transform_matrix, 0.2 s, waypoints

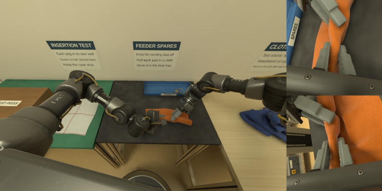R 473 -81 32, -56 54 -63, 79 12 -60, 18. L 458 -26 29, 63 -52 -58, -72 -11 -68, 18. Camera 127 16 574, 66 14 -74, 21 -98 0
right matrix: 0.248 0.789 -0.563 0.473 0.835 0.121 0.537 -0.081 0.492 -0.603 -0.628 0.032; gripper: 0.018
left matrix: -0.294 -0.722 0.627 0.458 -0.848 -0.106 -0.519 -0.026 0.441 -0.684 -0.581 0.029; gripper: 0.018

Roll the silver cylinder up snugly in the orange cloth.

right matrix: 0.248 0.778 -0.578 0.472 0.839 0.126 0.530 -0.081 0.485 -0.616 -0.621 0.031; gripper: 0.012
left matrix: -0.287 -0.732 0.618 0.460 -0.843 -0.114 -0.526 -0.026 0.456 -0.672 -0.584 0.031; gripper: 0.012
